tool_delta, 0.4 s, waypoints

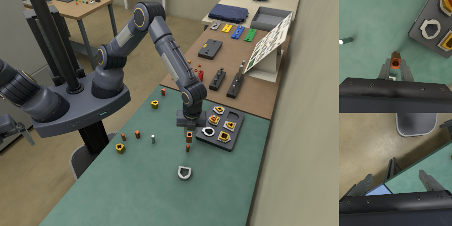R -510 567 379, 0 100 0, 83 0 55, 110. L 79 697 541, 0 100 0, 100 0 -5, 22. Base. Camera 807, 0 72 69, 100 1 0

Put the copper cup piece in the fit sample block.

R500500500 L545641502500500541478 B500500500
